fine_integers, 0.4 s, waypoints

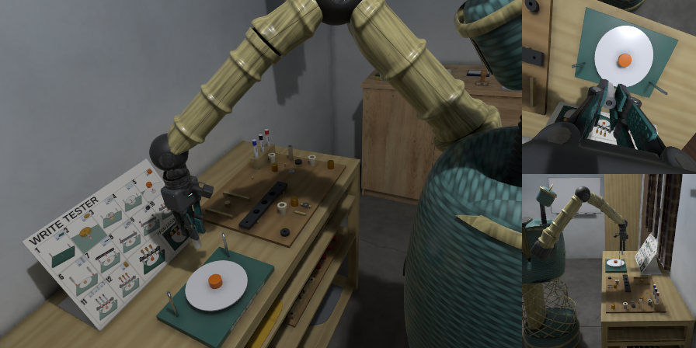R 712 110 197, 0 -1 -100, -1 100 -1, 15. Base. Camera 105 595 794, 51 -68 -53, -84 -52 -13
71170,11044,19687,-136,31385,-117,1475,0,0,0

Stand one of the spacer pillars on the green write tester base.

69326,25229,18886,-136,31388,88,0,-3,-1,-4
